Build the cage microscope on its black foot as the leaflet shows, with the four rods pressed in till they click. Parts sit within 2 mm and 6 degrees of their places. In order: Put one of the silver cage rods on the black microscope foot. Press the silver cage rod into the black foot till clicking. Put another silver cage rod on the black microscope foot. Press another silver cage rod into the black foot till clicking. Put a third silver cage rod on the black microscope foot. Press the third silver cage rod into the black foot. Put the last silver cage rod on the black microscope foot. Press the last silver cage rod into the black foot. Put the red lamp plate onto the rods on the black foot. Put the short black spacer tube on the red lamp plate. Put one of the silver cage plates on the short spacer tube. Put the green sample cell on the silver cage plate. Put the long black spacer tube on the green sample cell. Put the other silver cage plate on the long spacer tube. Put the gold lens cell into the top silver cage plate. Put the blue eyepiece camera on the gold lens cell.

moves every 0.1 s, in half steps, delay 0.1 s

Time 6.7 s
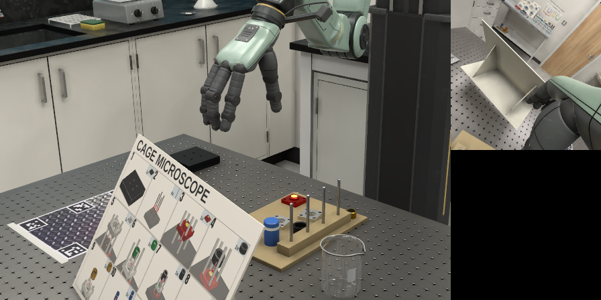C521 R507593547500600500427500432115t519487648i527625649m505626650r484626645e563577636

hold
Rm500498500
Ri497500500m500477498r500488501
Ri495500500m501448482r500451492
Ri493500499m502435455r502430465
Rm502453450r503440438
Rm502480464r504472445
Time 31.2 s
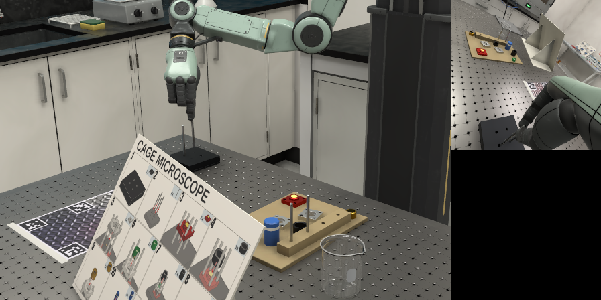C521 R472630667503600496492496400000t519545648i522566650m508554576r487552568e552585688

R500512500
R500512500
R500516500
R500516500
R500510500
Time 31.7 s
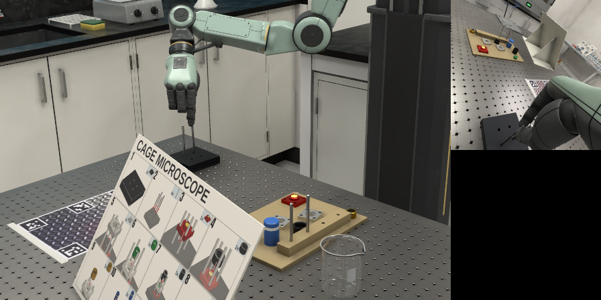C521 R472634667503600495492496400000t519546648i522566650m508554576r487552568e552585688

hold
R503506500
hold
hold
R501500501
R501494501
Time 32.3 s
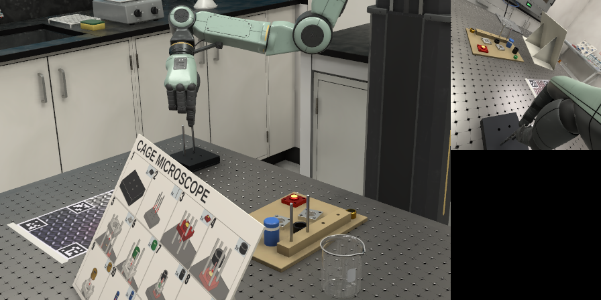C521 R472634667503600496492496400000t519546648i522566650m508554576r487552568e552585688

R500486500
R500478500
R500480500
R501486499
hold
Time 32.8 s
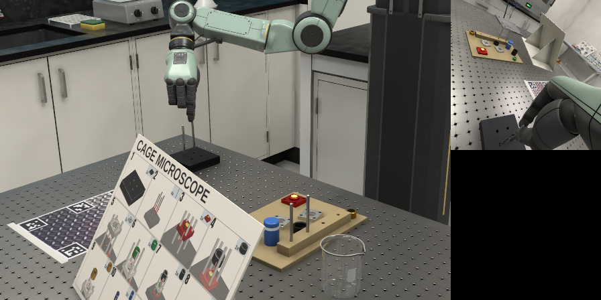C521 R472630667503600496492496400000t519546648i522566651m508554576r487552568e552585688

R500498500
hold
hold
R500502500494500503500
R501506501490502507500
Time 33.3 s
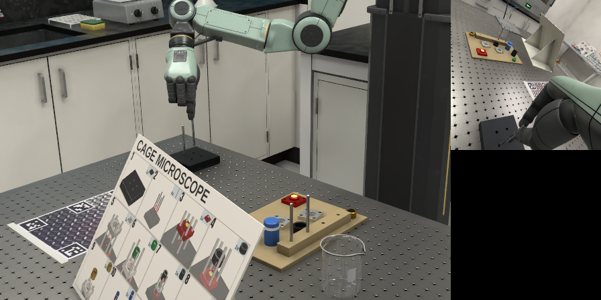C521 R472629667503600495492495400000t519546648i522566651m508554576r487552568e552585688

R501510501491502506500
R501512501
R500512500t501506498i501491497
R500514500
R500516500
